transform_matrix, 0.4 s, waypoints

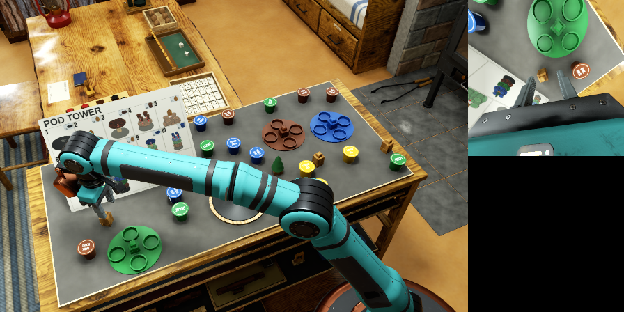R 678 624 136, 0 0 -100, -68 73 0, 44. Camera -93 673 1097, 57 -35 -75, -55 -84 -2
matrix: -0.730 -0.684 -0.004 0.678 -0.684 0.730 -0.005 0.624 0.006 -0.001 -1.000 0.136; gripper: 0.044

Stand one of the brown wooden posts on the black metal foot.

matrix: -0.654 -0.756 -0.004 0.719 -0.756 0.654 -0.006 0.636 0.007 0.000 -1.000 0.093
